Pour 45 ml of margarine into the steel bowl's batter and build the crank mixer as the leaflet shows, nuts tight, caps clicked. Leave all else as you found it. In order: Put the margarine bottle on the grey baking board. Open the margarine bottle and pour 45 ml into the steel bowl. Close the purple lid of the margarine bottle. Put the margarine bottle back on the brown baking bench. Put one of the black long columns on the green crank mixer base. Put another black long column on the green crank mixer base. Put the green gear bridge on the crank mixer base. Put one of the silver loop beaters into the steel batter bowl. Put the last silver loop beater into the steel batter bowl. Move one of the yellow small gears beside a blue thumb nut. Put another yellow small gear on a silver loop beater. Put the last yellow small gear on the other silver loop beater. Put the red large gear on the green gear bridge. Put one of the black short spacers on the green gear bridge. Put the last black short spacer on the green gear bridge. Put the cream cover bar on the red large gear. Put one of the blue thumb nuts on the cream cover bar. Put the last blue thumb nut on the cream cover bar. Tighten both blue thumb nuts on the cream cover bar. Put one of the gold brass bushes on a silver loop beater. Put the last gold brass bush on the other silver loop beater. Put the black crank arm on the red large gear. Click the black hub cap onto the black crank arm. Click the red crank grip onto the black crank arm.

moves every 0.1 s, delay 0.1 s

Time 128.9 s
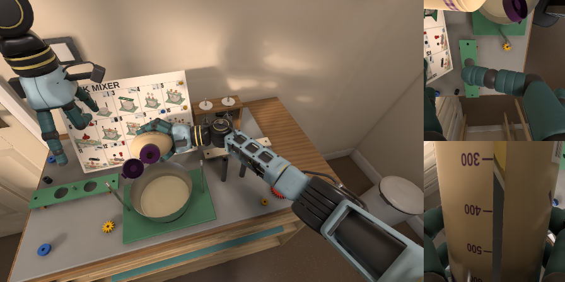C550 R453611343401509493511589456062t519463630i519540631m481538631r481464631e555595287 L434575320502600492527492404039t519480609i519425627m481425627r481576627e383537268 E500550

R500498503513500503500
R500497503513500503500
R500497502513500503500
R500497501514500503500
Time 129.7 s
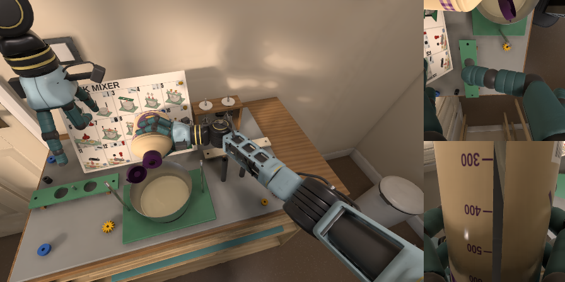C550 R452611346400503495504599487062t519463630i519540631m481538631r481464631e551595286 L434575320502600492527492404039t519480609i519425627m481425627r481576627e383537268 E500550

hold
hold
hold
hold
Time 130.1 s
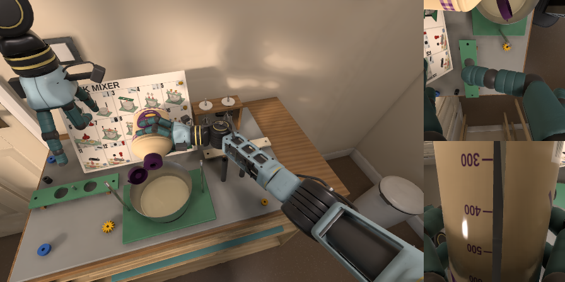C550 R452610346400501496501600494062t519463630i519540631m481538631r481464631e550595286 L434575320502600492527492404039t519480609i519425627m481425627r481576627e383537268 E500550

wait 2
R503498498 L503499498
R504498498
hold
L502499499
R501499498501499500500 L502499499
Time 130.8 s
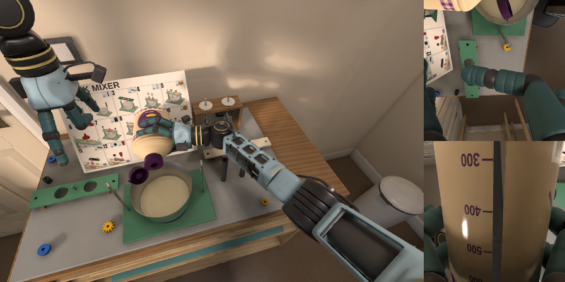C550 R453610346400501496502600494062t519463630i519540631m481538631r481464631e551595286 L434575320502600492527492404039t519480609i519425627m481425627r481576627e383537268 E500550

hold
R501498498
R502498498502500500500
R502498498505500501500
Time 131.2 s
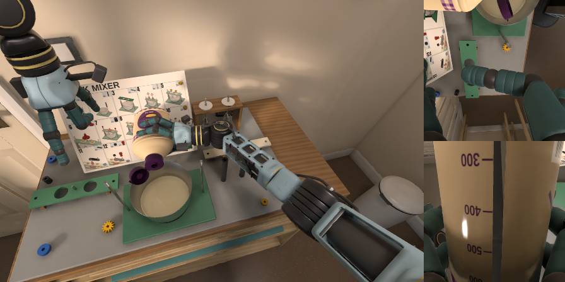C550 R453610346400501495502600495062t519463630i519540631m481538631r481464631e551595286 L434575320502600492527492404039t519480609i519425627m481425627r481576627e383537269 E500550

R502498498507500502500
R501498498509500503500
R501498498509500502500
R501497498508500502500
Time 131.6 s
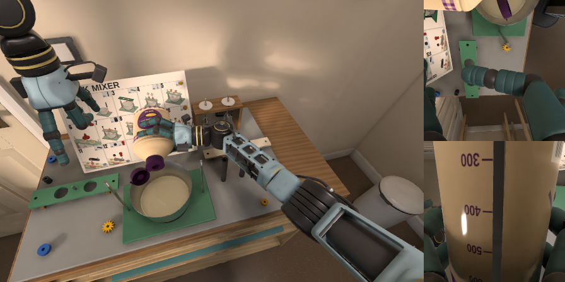C550 R453610346400499495499600503062t519463630i519540631m481538631r481464631e550596286 L434575320502600492527492404039t519480609i519425627m481425627r481576627e383537269 E500550

R501495498507500502500t499524495i500463490m500464490r500535490
R501494498506500502500
R501495498505500501500
hold
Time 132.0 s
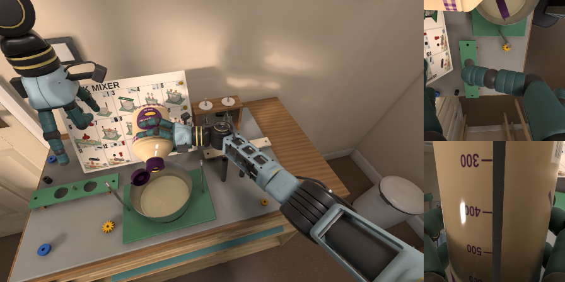C550 R453609346400497495497599512061t518463630i519540631m481538631r481464631e550596285 L434575320502600492527492404039t519480609i519425627m481425627r481576627e383537269 E500550

hold
R502498499
hold
hold
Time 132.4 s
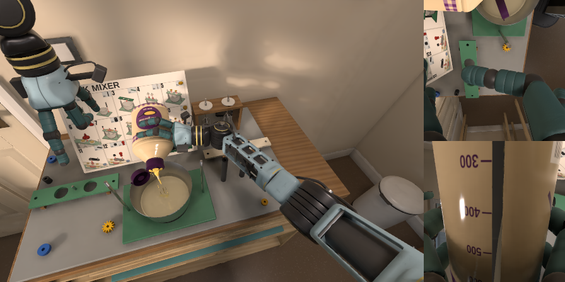C550 R453609346400497495497599513061t518463630i519540631m481538631r481464631e550596286 L434575320502600492527492404039t519480609i519425627m481425627r481576627e383537269 E500550

R501500498498500499500
R501503499495500499500
R501503499492500498500
R501501499490500497500
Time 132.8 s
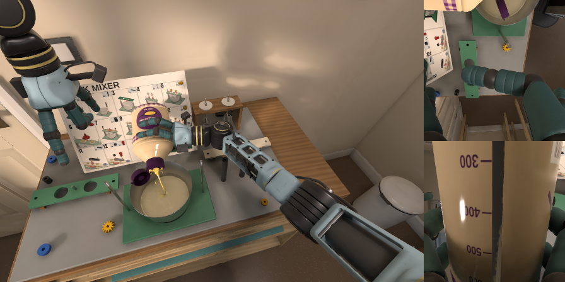C550 R453610346400498495498600509061t518463630i519540631m481538631r481464631e549595286 L434575320502600492527492404039t519480609i519425627m481425627r481576627e383537269 E500550

R501500498490500497500
R502499498491500497500
hold
hold
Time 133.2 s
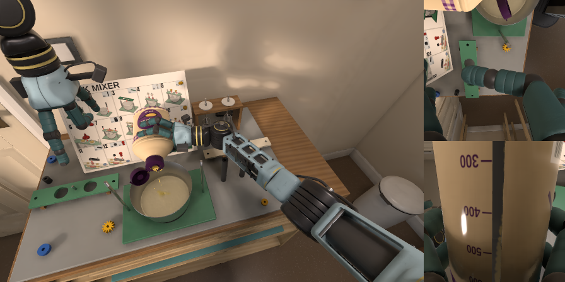C550 R453611346400501495501600497061t518463630i519540631m481538631r481464631e551595286 L434575320502600492527492404039t519480609i519425627m481425627r481576627e383537269 E500550

hold
R501498498500500500500
hold
hold
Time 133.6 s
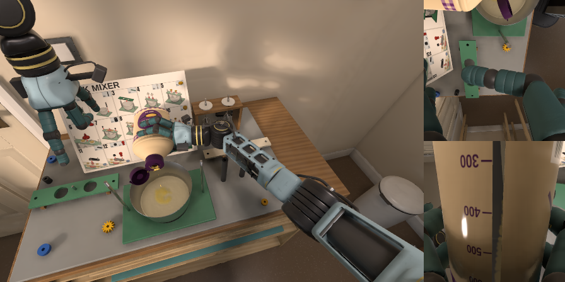C550 R453610346400501495501600496061t518463630i519540631m481538631r481464631e551595286 L434575320502600492527492404039t519480609i519425627m481425627r481576627e383537269 E500550

hold
hold
hold
hold
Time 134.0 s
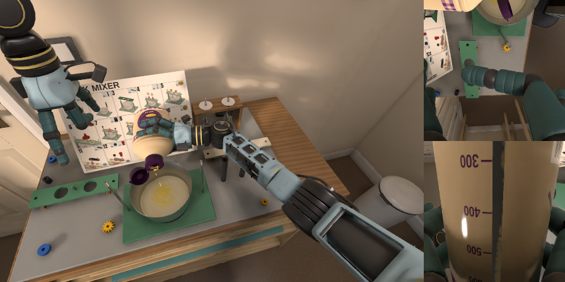C550 R453610346400501495501600496061t518463630i519540631m481538631r481464631e551595286 L434575320502600492527492404039t519480609i519425627m481425627r481576627e383537269 E500550

hold
hold
hold
hold
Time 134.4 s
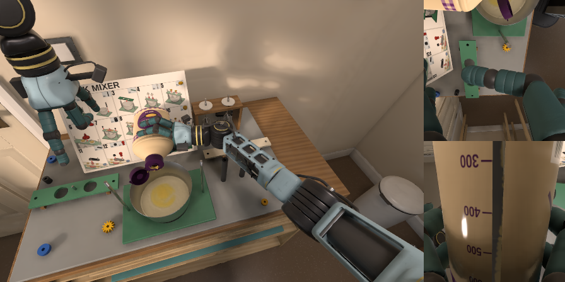C550 R453610346400501495501600496061t518463630i519540631m481538631r481464631e551595286 L434575320502600492527492404039t519480609i519425627m481425627r481576627e383537269 E500550

hold
hold
hold
hold
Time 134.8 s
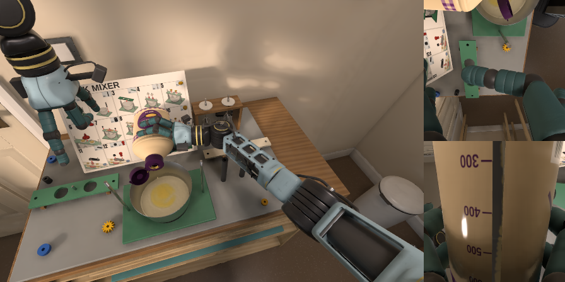C550 R453610346400501495501600496061t518463630i519540631m481538631r481464631e551595286 L434575320502600492527492404039t519480609i519425627m481425627r481576627e383537269 E500550

hold
hold
hold
hold
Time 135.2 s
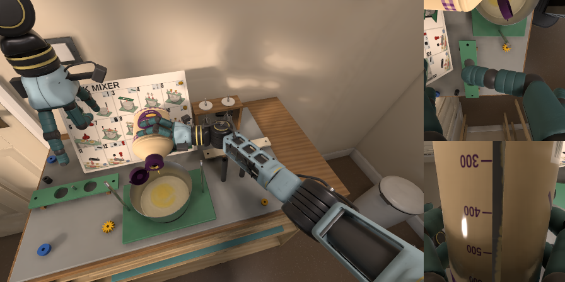C550 R453610346400501495501600496061t518463630i519540631m481538631r481464631e551595286 L434575320502600492527492404039t519480609i519425627m481425627r481576627e383537269 E500550

hold
hold
R501499499503500501500
R501499499505500501500
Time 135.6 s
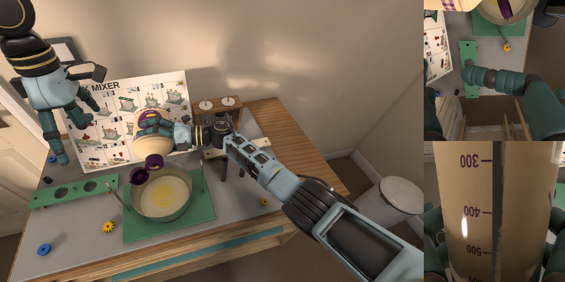C550 R453610346400501495501600496061t518463630i519540631m481538631r481464631e551595286 L434575320502600492527492404039t519480609i519425627m481425627r481576627e383537269 E500550

R501498499506500502500
R501498498507500502500
R501498498507500502500
R502498498506500501500
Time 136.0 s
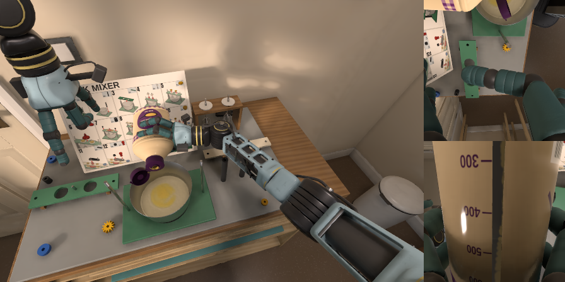C550 R453610346400499495499600505061t518463630i519540631m481538631r481464631e550595286 L434575320502600492527492404039t519480609i519425627m481425627r481576627e383537269 E500550

R502497498505500501500
R502496498504500501500
hold
hold
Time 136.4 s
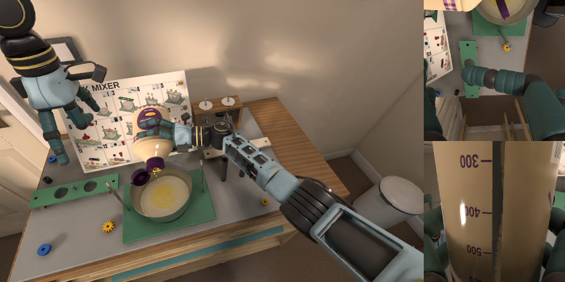C550 R453610346400498495497600509061t518463630i519540631m481538631r481464631e550596286 L434575320502600492527492404039t519480609i519425627m481425627r481576627e383537269 E500550

hold
hold
hold
hold
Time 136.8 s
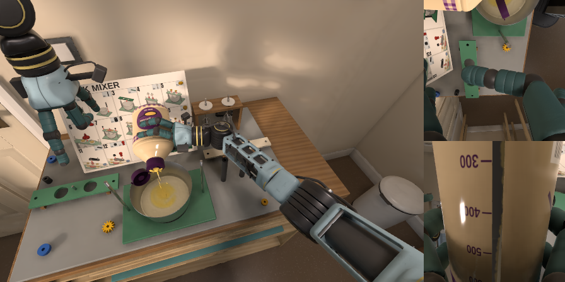C550 R453610346400498495497600510061t518463630i519540631m481538631r481464631e550596286 L434575320502600492527492404039t519480609i519425627m481425627r481576627e383537269 E500550

R501500498497500499500
R501501499494500498500
R501500499491500497500
R501499499490501497500
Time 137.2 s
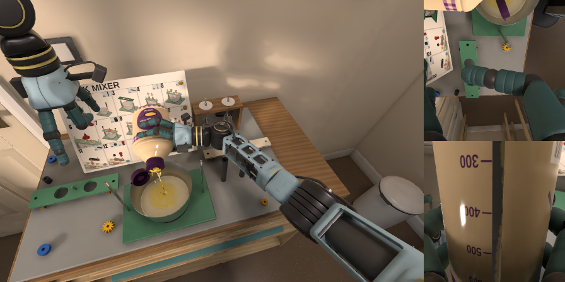C550 R453610346400499495499600503061t518463630i519540631m481538631r481464631e550595286 L434575320502600492527492404039t519480609i519425627m481425627r481576627e383537269 E500550

R501499498491501498500
R501498497493500498500
hold
R502498498
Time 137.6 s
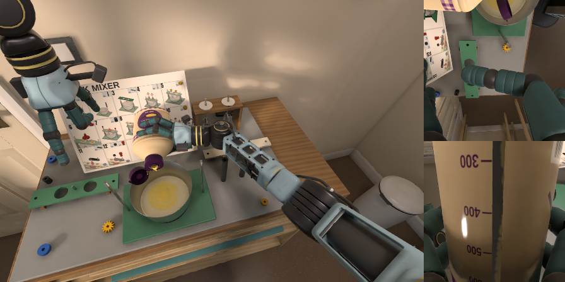C550 R453610346400501495502600494061t518463630i519540631m481538631r481464631e551595286 L434575320502600492527492404039t519480609i519425627m481425627r481576627e383537269 E500550

hold
hold
hold
hold
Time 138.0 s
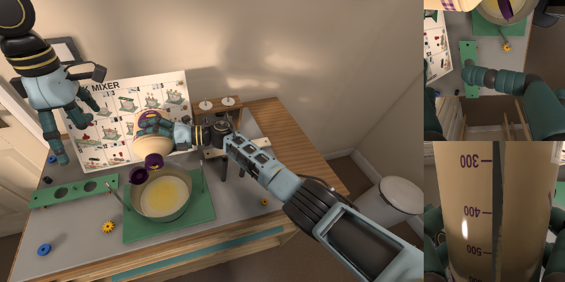C550 R453610346400502495502600493061t518463630i519540631m481538631r481464631e551595286 L434575320502600492527492404039t519480609i519425627m481425627r481576627e383537269 E500550

hold
hold
hold
hold
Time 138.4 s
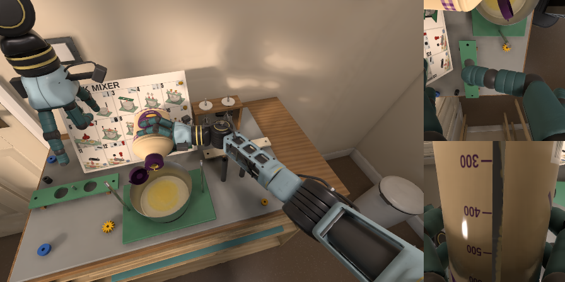C550 R453610346400502495502600493061t518463630i519540631m481538631r481464631e551595286 L434575320502600492527492404039t519480609i519425627m481425627r481576627e383537269 E500550

hold
hold
hold
hold
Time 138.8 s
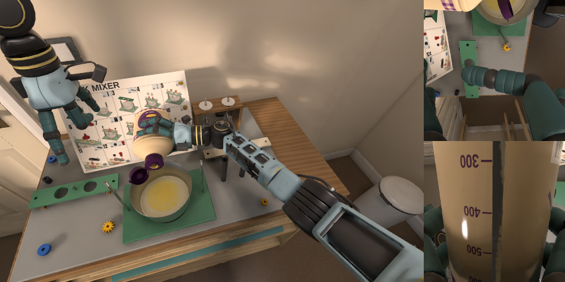C550 R453610346400502495502600493061t518463630i519540631m481538631r481464631e551595286 L434575320502600492527492404039t519480609i519425627m481425627r481576627e383537269 E500550

hold
hold
hold
hold
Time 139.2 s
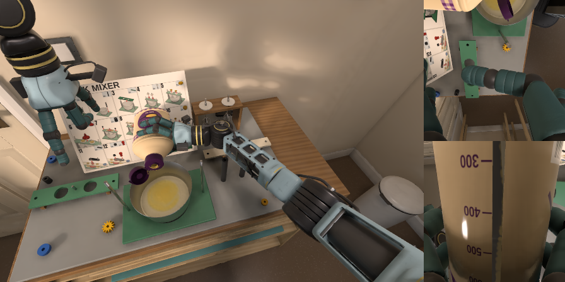C550 R453610346400502495502600493061t518463630i519540631m481538631r481464631e551595286 L434575320502600492527492404039t519480609i519425627m481425627r481576627e383537269 E500550

R501498499503500501500
R501498499506500502500
R501498499509500502500
R501499498509500502500
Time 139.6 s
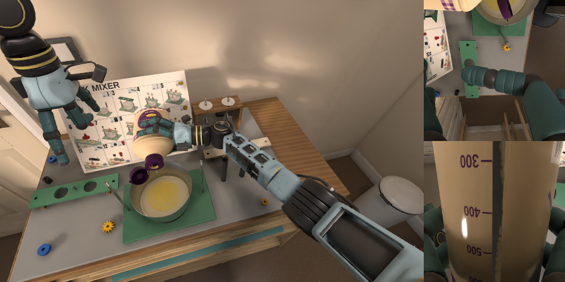C550 R453610346400500495501600498061t518463630i519540631m481538631r481464631e550595286 L434575320502600492527492404039t519480609i519425627m481425627r481576627e383537269 E500550

R501498498509500502500
R501497498508500502500
R501495498507500502500
R502495498506500502500
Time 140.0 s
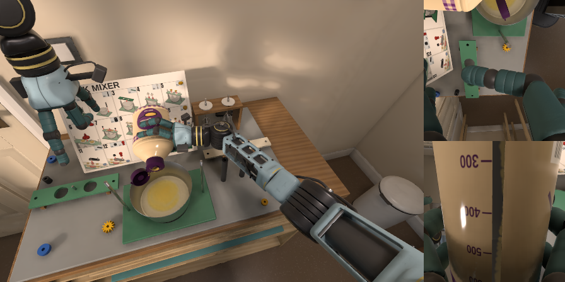C550 R453610346400498495498600508061t518463630i519540631m481538631r481464631e550596286 L434575320502600492527492404039t519480609i519425627m481425627r481576627e383537269 E500550

R502495498
hold
hold
hold
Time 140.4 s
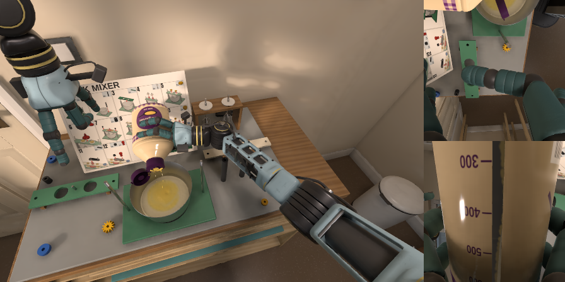C550 R453609346400497495497599512061t518463630i519540631m481538631r481464631e550596285 L434575320502600492527492404039t519480609i519425627m481425627r481576627e383537269 E500550

hold
R501499498
R501501498497500499500
R501503499494500498500
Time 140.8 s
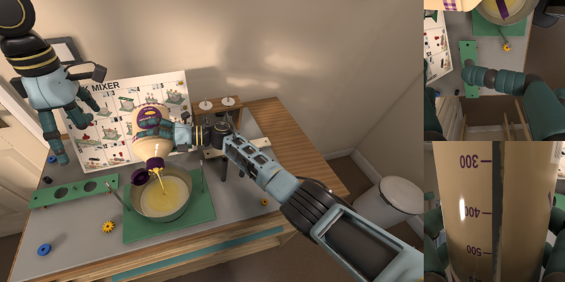C550 R453609346400497495497599512061t518463630i519540631m481538631r481464631e550596285 L434575320502600492527492404039t519480609i519425627m481425627r481576627e383537269 E500550

R501502499491500497500
R501500499490500497500
R501499498491500497500
R501499498493500498500
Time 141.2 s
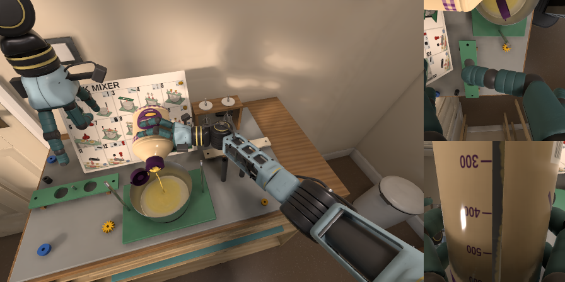C550 R453610346400500495500600500061t518463630i519540631m481538631r481464631e550595286 L434575320502600492527492404039t519480609i519425627m481425627r481576627e383537269 E500550

R501499498496500499500
hold
hold
hold
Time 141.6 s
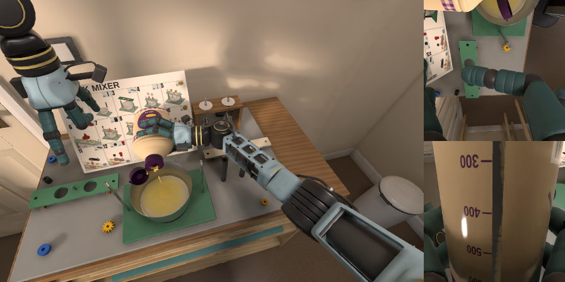C550 R453611346400501495501600496061t518463630i519540631m481538631r481464631e550595286 L434575320502600492527492404039t519480609i519425627m481425627r481576627e383537269 E500550

hold
R502498498
hold
hold
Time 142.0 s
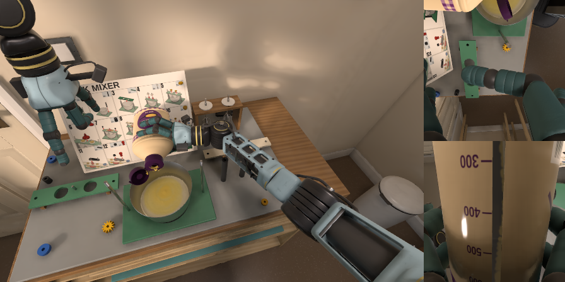C550 R453611346400501495501600496061t518463630i519540631m481538631r481464631e551595286 L434575320502600492527492404039t519480609i519425627m481425627r481576627e383537269 E500550

hold
hold
hold
hold
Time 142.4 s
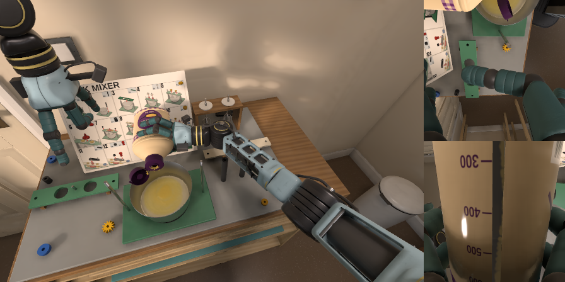C550 R453611346400501495501600496061t518463630i519540631m481538631r481464631e551595286 L434575320502600492527492404039t519480609i519425627m481425627r481576627e383537269 E500550

hold
hold
hold
hold
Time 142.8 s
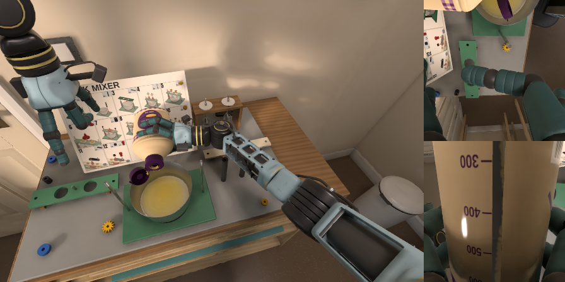C550 R453611346400501495501600496061t518463630i519540631m481538631r481464631e551595286 L434575320502600492527492404039t519480609i519425627m481425627r481576627e383537269 E500550

hold
hold
hold
hold
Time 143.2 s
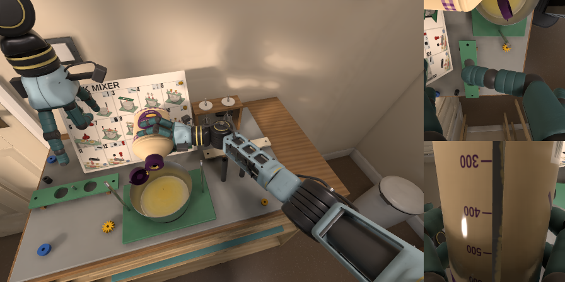C550 R453611346400501495501600496061t518463630i519540631m481538631r481464631e551595286 L434575320502600492527492404039t519480609i519425627m481425627r481576627e383537269 E500550

hold
hold
hold
hold
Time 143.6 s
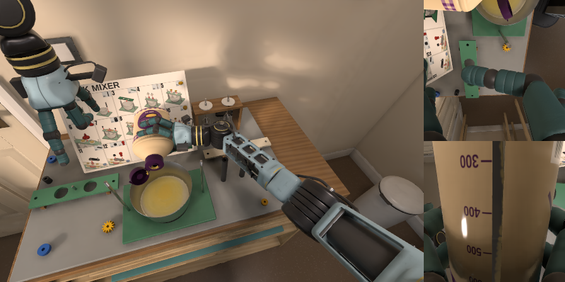C550 R453611346400501495501600496061t518463630i519540631m481538631r481464631e551595286 L434575320502600492527492404039t519480609i519425627m481425627r481576627e383537269 E500550

hold
hold
hold
hold
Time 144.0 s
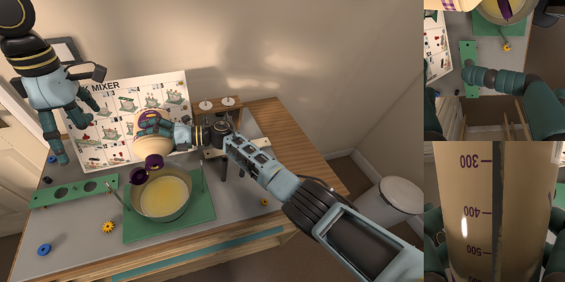C550 R453611346400501495501600496061t518463630i519540631m481538631r481464631e551595286 L434575320502600492527492404039t519480609i519425627m481425627r481576627e383537269 E500550

hold
R501498499503500500500
R501498499505500501500
R501498499508500502500
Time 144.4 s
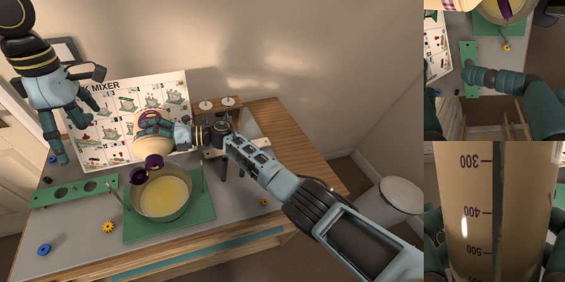C550 R453611346400501495501600498061t518463630i519540631m481538631r481464631e550595286 L434575320502600492527492404039t519480609i519425627m481425627r481576627e383537269 E500550

R501498498508500502500
R501497498508500502500
R502496498508500502500
R502495498507500502500
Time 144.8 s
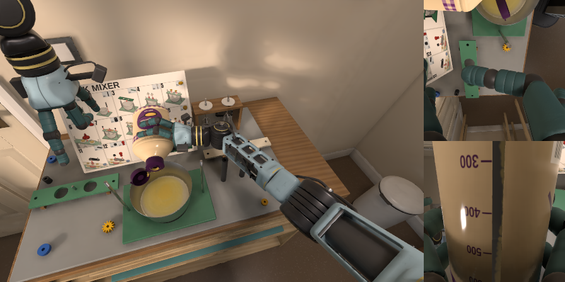C550 R453610346400499495498600507061t518463630i519540631m481538631r481464631e550595286 L434575320502600492527492404039t519480609i519425627m481425627r481576627e383537269 E500550

R502495498505500501500
R501496498503500501500
R501497498
hold
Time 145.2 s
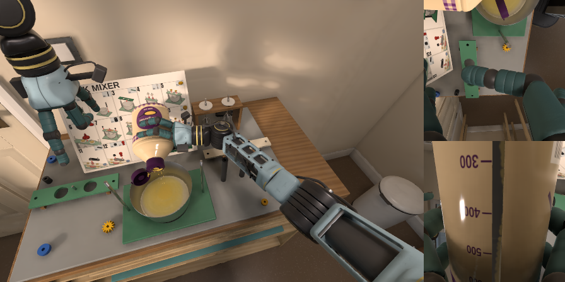C550 R453609346400497495497599513061t518463630i519540631m481538631r481464631e550596286 L434575320502600492527492404039t519480609i519425627m481425627r481576627e383537269 E500550

hold
hold
hold
R502501499497500499500
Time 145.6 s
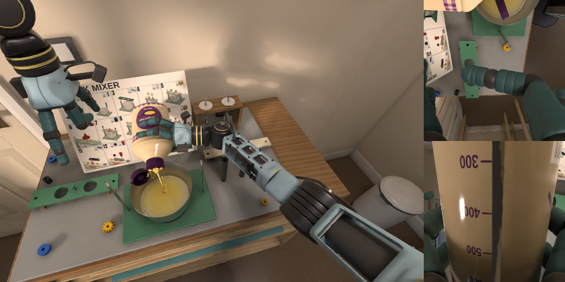C550 R453609346400497495496599513061t518463630i519540631m481538631r481464631e550596286 L434575320502600492527492404039t519480609i519425627m481425627r481576627e383537269 E500550

R501503499493500498500
R501503499491500497500
R501501498490500497500
R502499498491500497500
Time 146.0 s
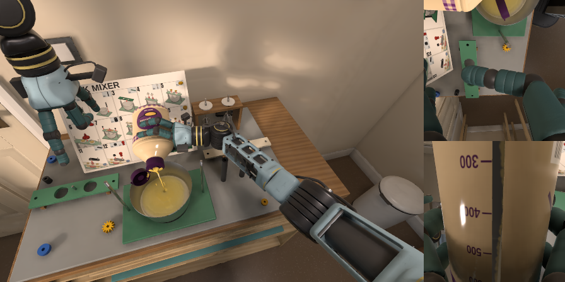C550 R453610346400499495499600503061t518463630i519540631m481538631r481464631e550595286 L434575320502600492527492404039t519480609i519425627m481425627r481576627e383537269 E500550

R502499498493500498500
R501498498496500499500
hold
hold
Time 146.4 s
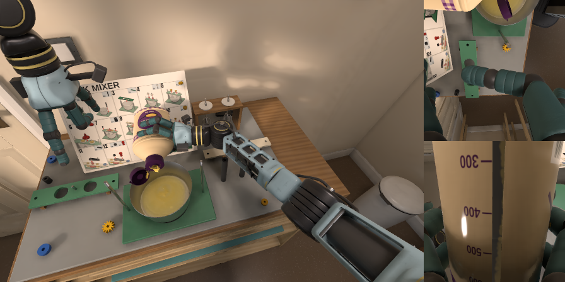C550 R453610346400501495501600496061t518463630i519540631m481538631r481464631e551595286 L434575320502600492527492404039t519480609i519425627m481425627r481576627e383537269 E500550

hold
hold
hold
hold
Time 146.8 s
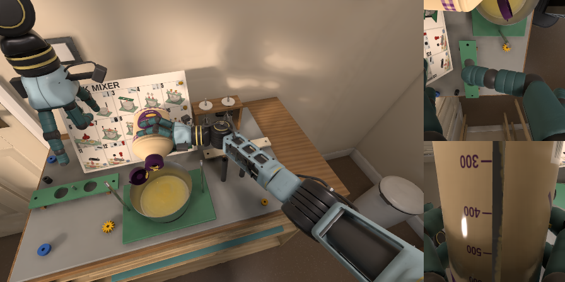C550 R453610346400501495501600496061t518463630i519540631m481538631r481464631e551595286 L434575320502600492527492404039t519480609i519425627m481425627r481576627e383537269 E500550

hold
hold
hold
hold
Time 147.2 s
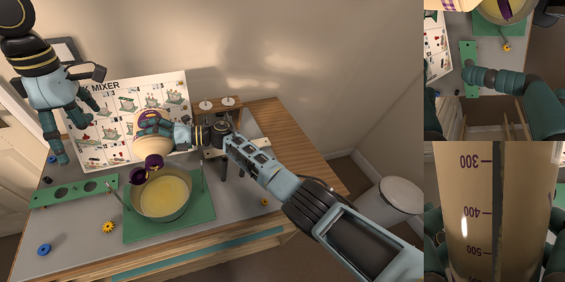C550 R453610346400501495501600496061t518463630i519540631m481538631r481464631e551595286 L434575320502600492527492404039t519480609i519425627m481425627r481576627e383537269 E500550

hold
hold
hold
hold
